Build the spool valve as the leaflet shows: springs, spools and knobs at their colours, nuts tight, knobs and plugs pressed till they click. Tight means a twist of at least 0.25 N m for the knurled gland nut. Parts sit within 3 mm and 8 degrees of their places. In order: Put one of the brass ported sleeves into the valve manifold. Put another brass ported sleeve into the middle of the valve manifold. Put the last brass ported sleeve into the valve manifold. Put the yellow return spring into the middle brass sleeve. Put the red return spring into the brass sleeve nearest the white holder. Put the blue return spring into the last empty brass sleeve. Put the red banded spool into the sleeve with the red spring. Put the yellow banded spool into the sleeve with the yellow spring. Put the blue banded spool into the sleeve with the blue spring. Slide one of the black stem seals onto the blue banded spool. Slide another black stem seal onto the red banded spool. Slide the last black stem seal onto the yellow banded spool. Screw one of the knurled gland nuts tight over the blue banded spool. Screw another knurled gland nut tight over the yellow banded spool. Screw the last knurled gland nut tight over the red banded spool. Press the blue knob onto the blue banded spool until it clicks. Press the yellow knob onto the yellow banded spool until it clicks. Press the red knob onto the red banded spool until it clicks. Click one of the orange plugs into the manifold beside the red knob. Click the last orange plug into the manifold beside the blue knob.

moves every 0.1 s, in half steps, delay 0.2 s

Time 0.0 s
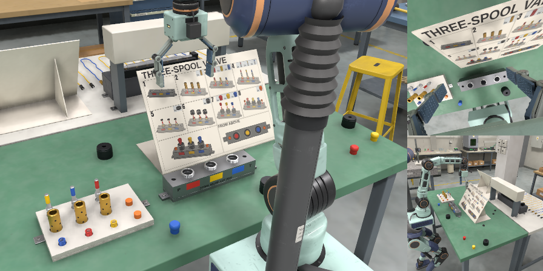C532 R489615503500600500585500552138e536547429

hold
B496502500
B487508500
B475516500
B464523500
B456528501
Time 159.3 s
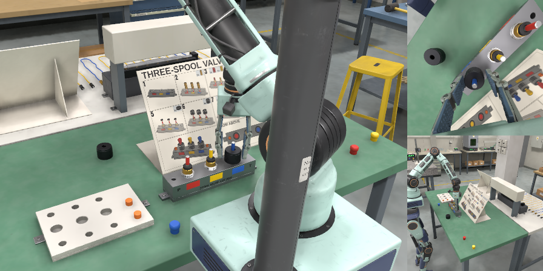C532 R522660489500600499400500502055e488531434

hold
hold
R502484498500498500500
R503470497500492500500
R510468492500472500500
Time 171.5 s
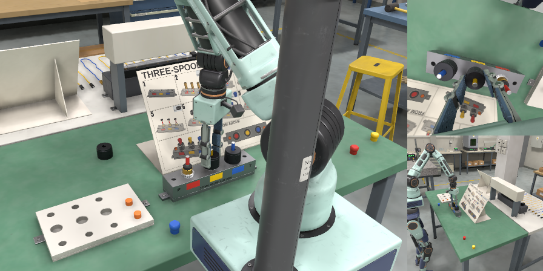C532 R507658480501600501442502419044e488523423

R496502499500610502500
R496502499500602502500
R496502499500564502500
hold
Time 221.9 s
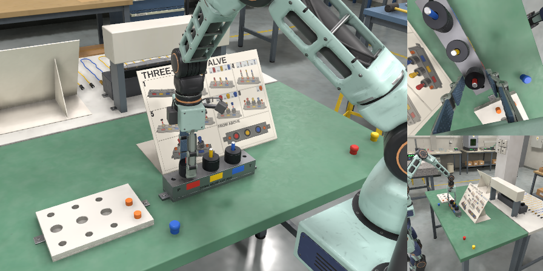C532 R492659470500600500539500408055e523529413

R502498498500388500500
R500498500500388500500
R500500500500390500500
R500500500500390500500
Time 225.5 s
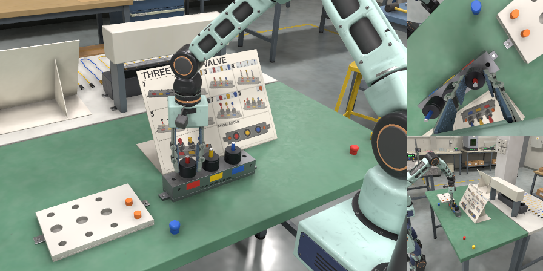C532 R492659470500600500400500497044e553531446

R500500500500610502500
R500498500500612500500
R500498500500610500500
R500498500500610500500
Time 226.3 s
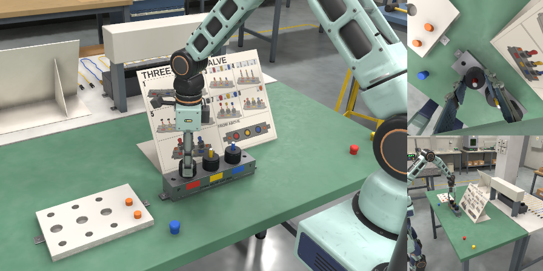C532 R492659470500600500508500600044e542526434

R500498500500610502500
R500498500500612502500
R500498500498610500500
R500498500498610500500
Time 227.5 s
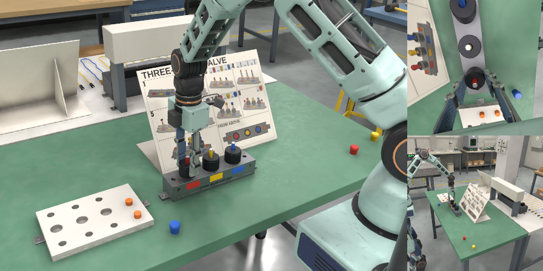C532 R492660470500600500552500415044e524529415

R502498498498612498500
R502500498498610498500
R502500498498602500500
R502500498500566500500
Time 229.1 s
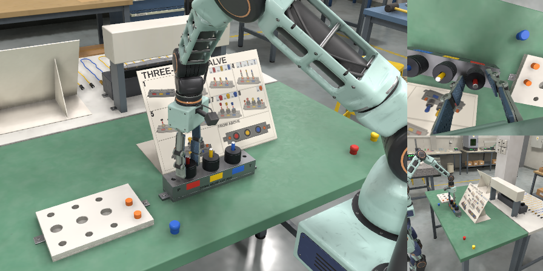C532 R492660470500600500457500410055e516534407

R498500500500388500500
R500500500500390502500
R500500500502390500500
R500500500502388500500
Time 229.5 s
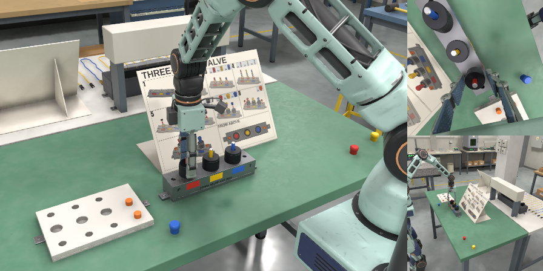C532 R492660470500600500547500412055e524529414

R500500500500390500500
R500498502500390500500
R500500500500392500500
R500500498500390500500
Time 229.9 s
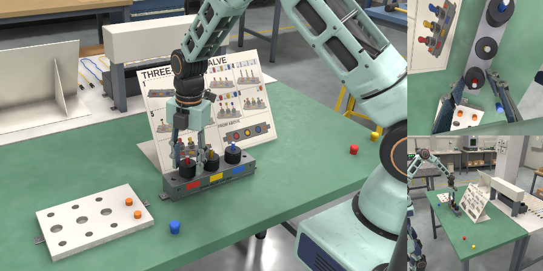C532 R492660471500600501594500467055e528527419

R500500500500388500500
R500500502500390500500
R500500500502388500500
R500500500502390500500
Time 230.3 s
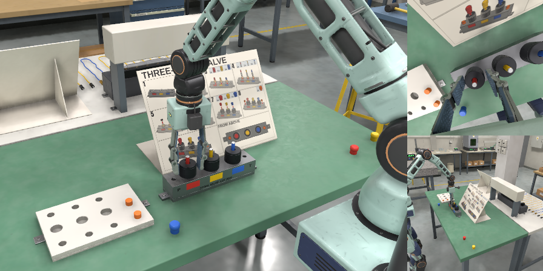C532 R492660470499600500588501548055e534526425

R500500500500390498500
R500500500500390498500
R500500500500390500500
R500500500500388500500
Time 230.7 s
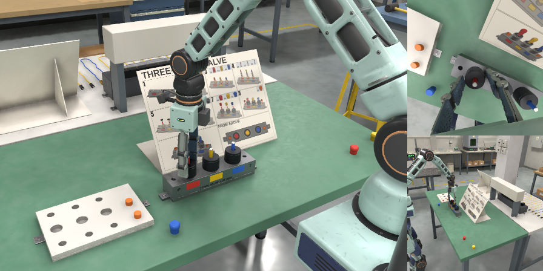C532 R492660470500600500524500597055e540526432

R500500500500390500500
R500502500500390500500
R500502500500388500500
R500500500500392500500
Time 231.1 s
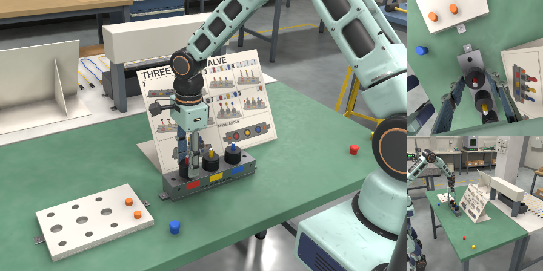C532 R492659470500600499443500582055e546527438

R500500500500392500500e520508523
R500502500500388500500
R500500500502390500500
R500500500502390500500
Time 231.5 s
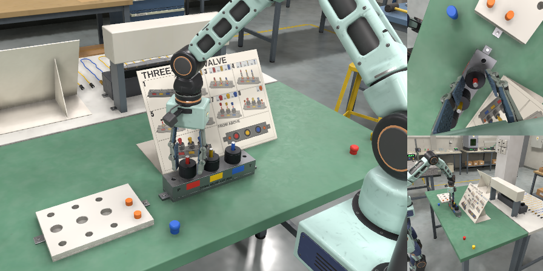C532 R492660470500600499401500513055e551530444

R500500498500388500500
R500500500500414498500
R500500500500458500500
R500500500
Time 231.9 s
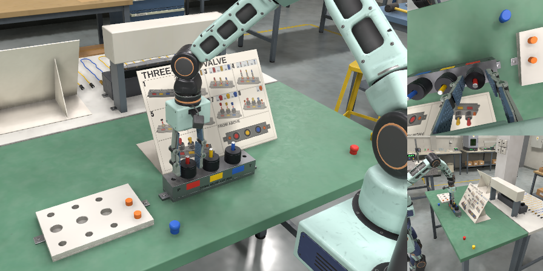C532 R492660470500600500422500437055e556533450

hold
R500500500500502500460
R498500500500500500460
R500500500500500500460
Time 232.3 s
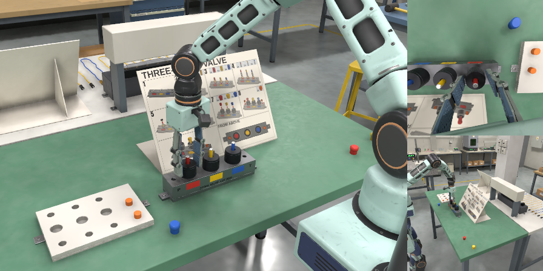C532 R492660470500600500429500429055e557534451

R500500500500500500460
R500500500500500500490
R500500500500500500490
R500500500500526500490
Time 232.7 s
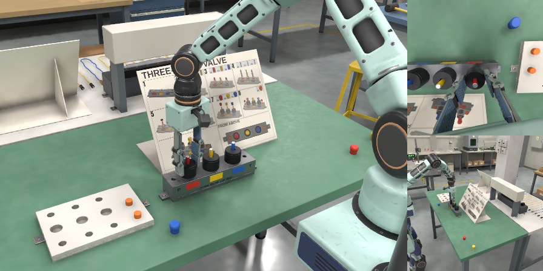C532 R492660470500600500429500429044e557534451

R500500500500570500500
R500500500500600500500
R500500500500610500500
R500500500500610500500
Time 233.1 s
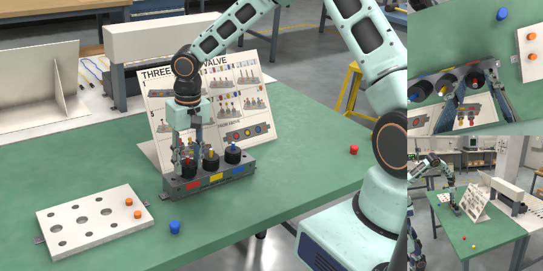C532 R492660470500600500410500457044e556533449

R500500500500610500500
R500500500500610500500
R500500500500610500500
R500500500500612500500
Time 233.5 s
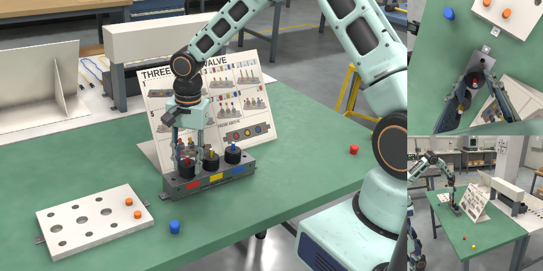C532 R492660470500600499412501548044e549529442

R500500500500612500500
R500500500500610500500
R500500500500610500500
R500500500500610500500
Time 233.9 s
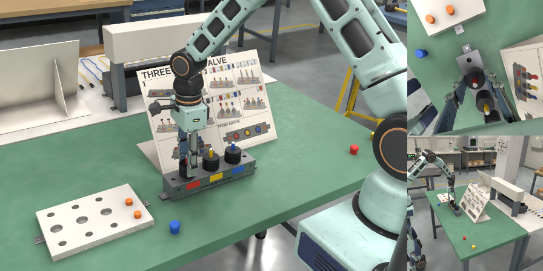C532 R492660470500600499467501594044e545527437

R500500500500612500500
R500500500500612500500
R500500500500610500500
R500500500498610502500
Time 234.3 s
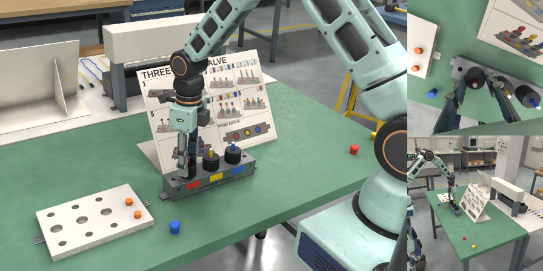C532 R492660470500600500548500588044e539526431

R500500500498612502500
R500500500500610502500
R500500500500610500500
R500500500500612500500
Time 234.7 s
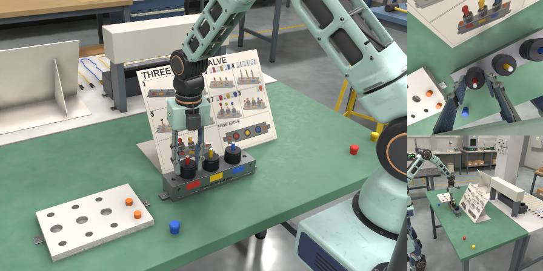C532 R492660470500600500597500523044e533526425

R500500500500610500500
R502500500500608500500
R502500500500610500500
R502500500500610500500
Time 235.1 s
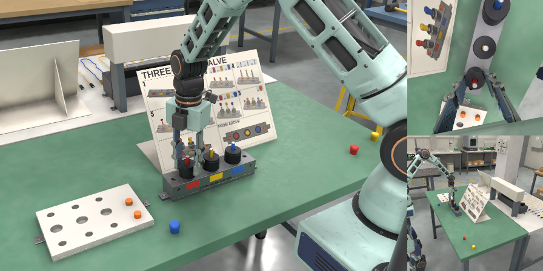C532 R492660470500600500582500443044e527528419

R502500500498610500500
R502500500498612500500
R502500500498612500500
R502500500498610498500e469524466
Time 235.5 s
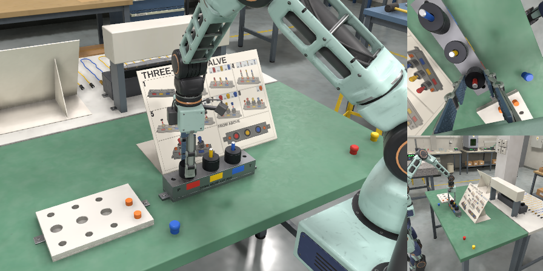C532 R492660471500600500502500400044e520531411

R502500500498610498500
R502500500498586500500
R502500500500542500500
hold
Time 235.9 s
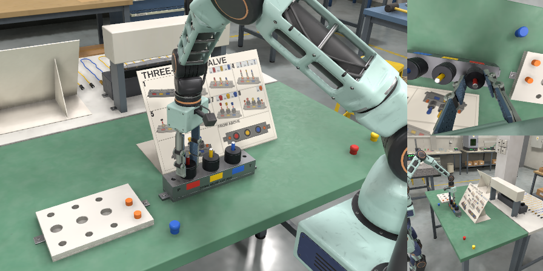C532 R492660471500600500437500422044e516535406

hold
R502500500500504500511
hold
hold
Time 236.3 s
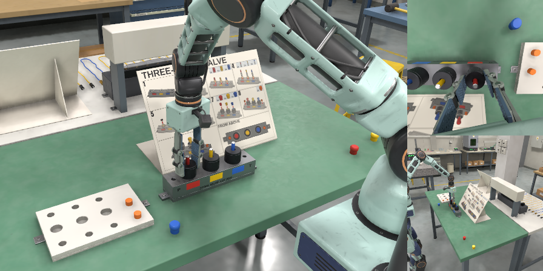C532 R492660471500600500430500428044e515536405

hold
hold
hold
hold
hold
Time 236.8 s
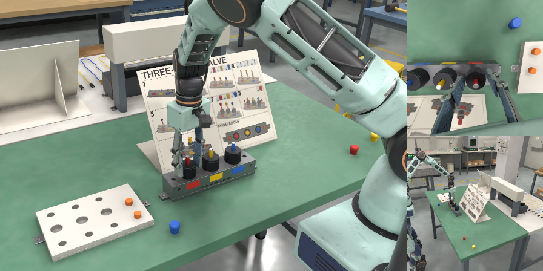C532 R492660471500600500429500429055e515536405

R498500500
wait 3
R500482498
R499462496500496500500
R497442485500482500500
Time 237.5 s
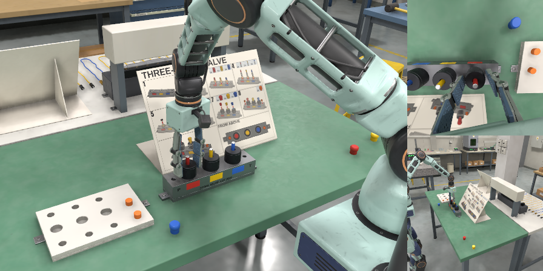C532 R492660471500600500429500429055e514536405

R497438469500466500500
R492454445500442500500
R489480428500420498489
R487510419500408498500
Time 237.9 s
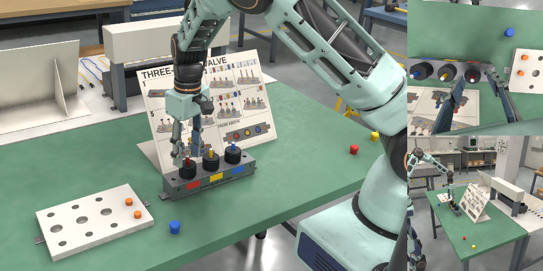C532 R491648466500600500444500417055e521525399

R486534417500406500500
R488548417500406500500
R486552417500406500500
R487552421500412500500
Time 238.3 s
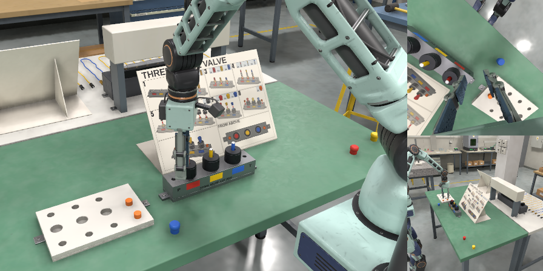C532 R489650450500600500500500400044e525521395

R489552430500422500500
R494544454498446500500
R495534474498470500500
R498520489500488500500
